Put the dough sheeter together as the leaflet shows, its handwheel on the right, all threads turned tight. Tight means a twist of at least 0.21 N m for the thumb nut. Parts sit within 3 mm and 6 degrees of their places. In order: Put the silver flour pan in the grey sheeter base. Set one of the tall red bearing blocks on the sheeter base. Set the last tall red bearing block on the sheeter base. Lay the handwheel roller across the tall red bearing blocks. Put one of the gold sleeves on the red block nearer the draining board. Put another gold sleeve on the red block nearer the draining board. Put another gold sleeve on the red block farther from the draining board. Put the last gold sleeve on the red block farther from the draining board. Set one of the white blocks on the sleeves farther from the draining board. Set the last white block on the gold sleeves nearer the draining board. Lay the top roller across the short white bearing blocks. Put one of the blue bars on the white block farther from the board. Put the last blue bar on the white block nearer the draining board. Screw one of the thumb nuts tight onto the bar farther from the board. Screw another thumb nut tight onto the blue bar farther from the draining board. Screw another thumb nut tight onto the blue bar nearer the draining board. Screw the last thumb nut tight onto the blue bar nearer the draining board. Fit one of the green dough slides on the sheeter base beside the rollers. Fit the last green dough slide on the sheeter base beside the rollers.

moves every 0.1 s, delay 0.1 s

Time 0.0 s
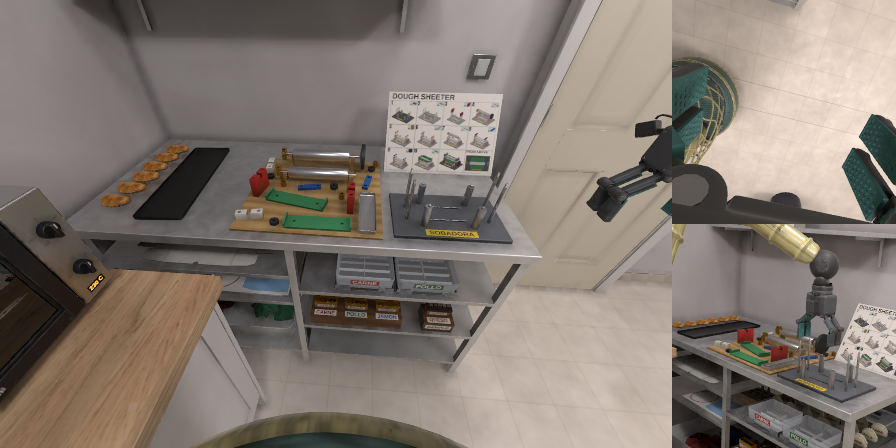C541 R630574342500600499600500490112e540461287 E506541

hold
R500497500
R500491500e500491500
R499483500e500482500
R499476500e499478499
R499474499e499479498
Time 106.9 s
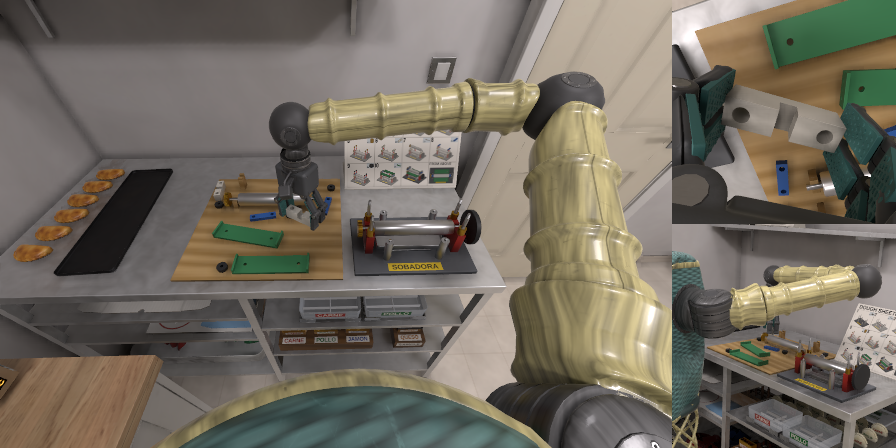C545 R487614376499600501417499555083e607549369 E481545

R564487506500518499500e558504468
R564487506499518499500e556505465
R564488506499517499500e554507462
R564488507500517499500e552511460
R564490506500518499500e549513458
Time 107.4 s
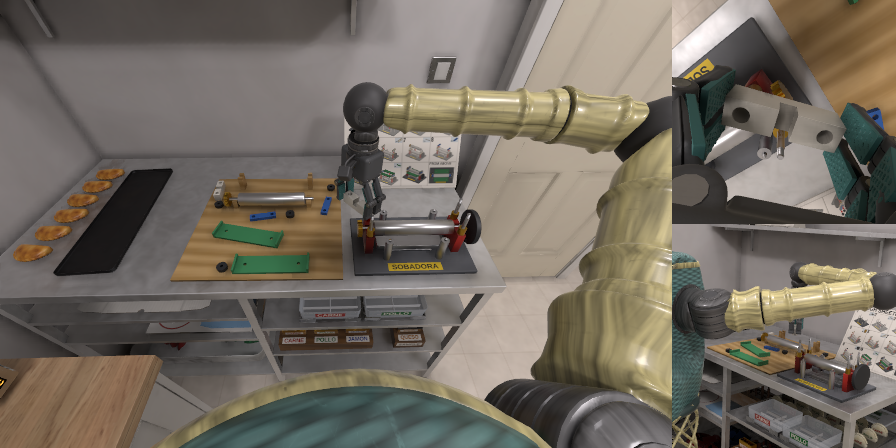C545 R522608380499600501439499579083e639553349 E481545

R565491506500518499500e546515456
R565493506500517499500e542516455
R565494507500517499500e537519456
R565496507499518499500
R564498506499518499500
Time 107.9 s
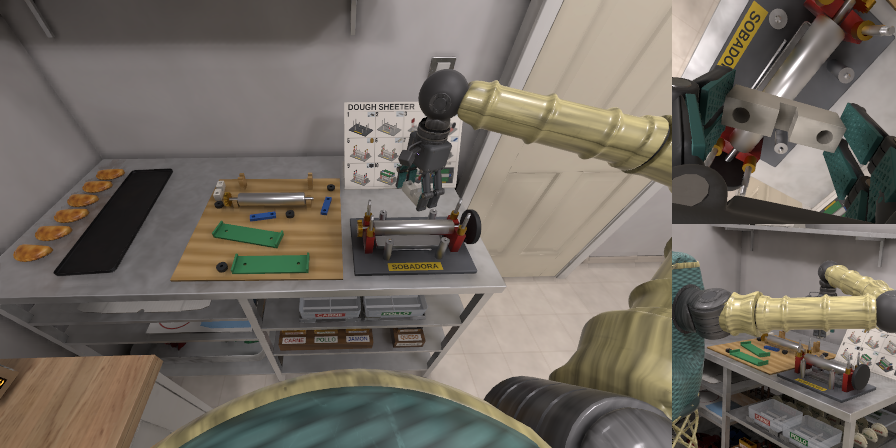C545 R557604384499600501469499595083e661563324 E481545

R561502505500517499500
R556506505500515499500
R544510504500512498500
R532514503500509498500
R519515503500505499500
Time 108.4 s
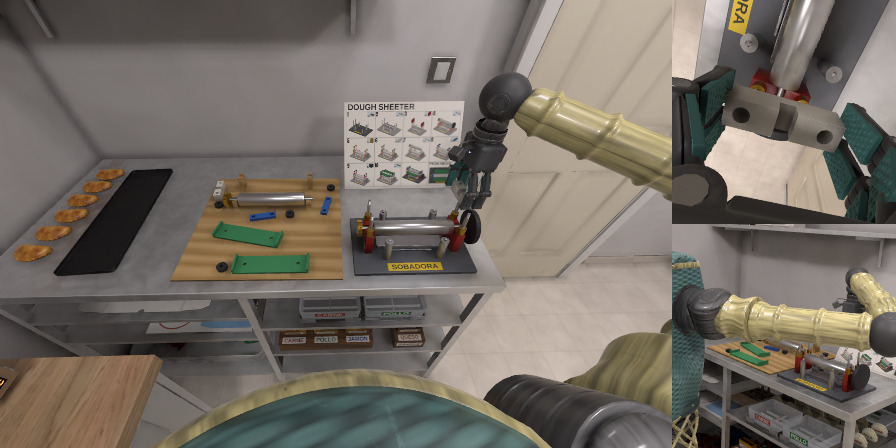C545 R584608386500600501494500600083e671572306 E481545

R509512501500503500500
R502506500
hold
hold
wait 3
R498499499
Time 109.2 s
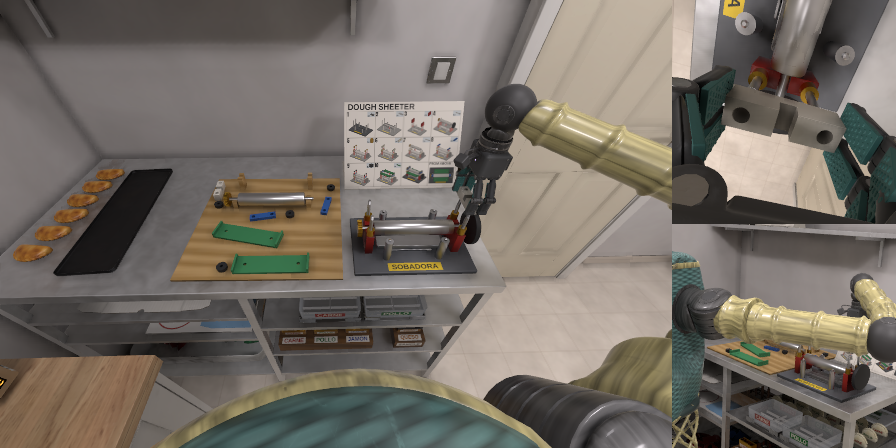C545 R587612387500600500497500600083e672574304 E481545

hold
hold
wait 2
R500502500
R500504500
R500505499
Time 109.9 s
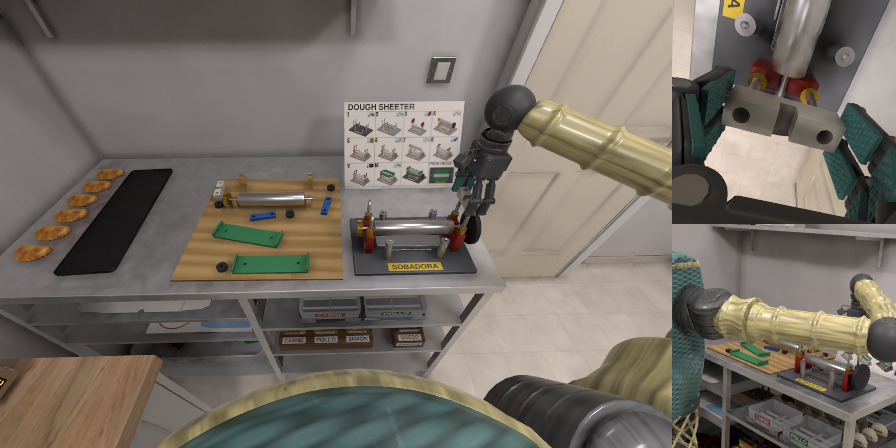C545 R587613387500600500497500600083e673574304 E481545

R499505499
R499504499
R500504500
R500505500
R499505500
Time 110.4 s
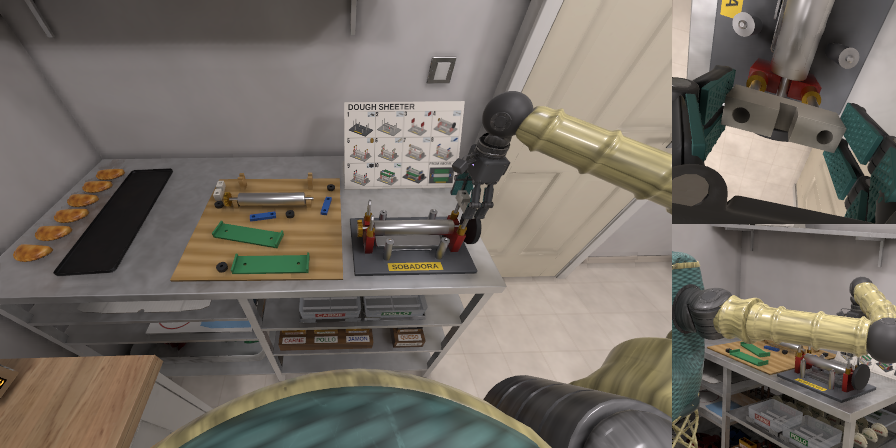C545 R587616387500600500497500600083e673574304 E481545

R499505500
R499504499
R500504499
R500505499
R499505500
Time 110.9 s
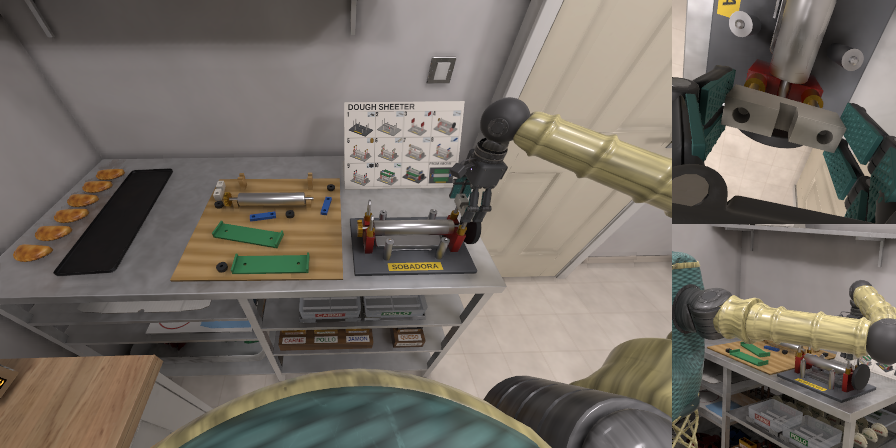C545 R587619387500600500497500600083e673575303 E481545

R499504500
R499504500
R500505499
R500505499
R499504500
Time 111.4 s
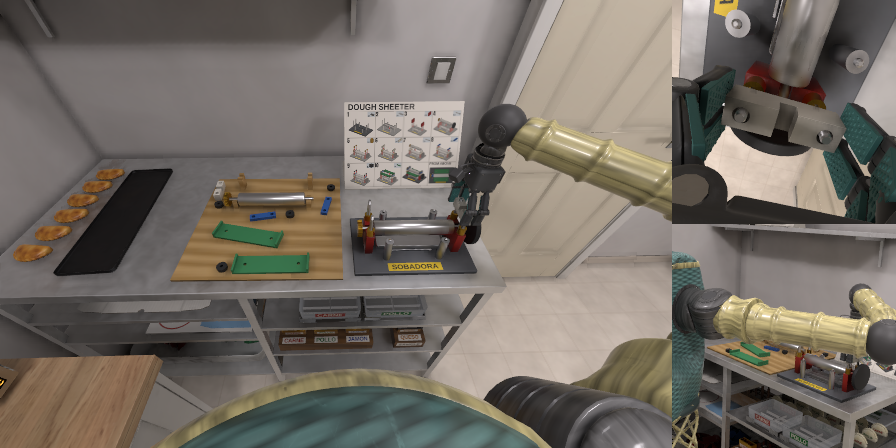C545 R587622387500600500497500600083e673575303 E481545

R499504500
R499504500
R500505499
R500505499
R499504500
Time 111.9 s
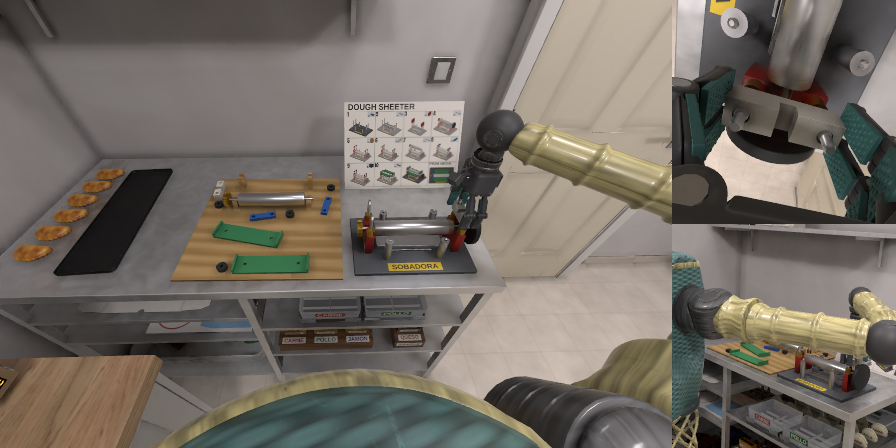C545 R587625387500600500496500600083e673575303 E481545

R499504500
R499505499
R500504499500500499510
R500501499500500499508
R499501500
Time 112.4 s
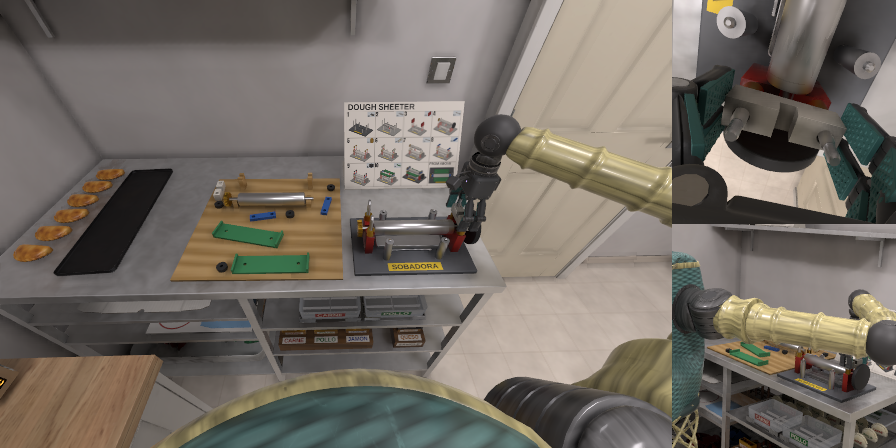C545 R587627387501600500497500600092e673576303 E481545

hold
hold
hold
R499491500
R499482500
R496472500
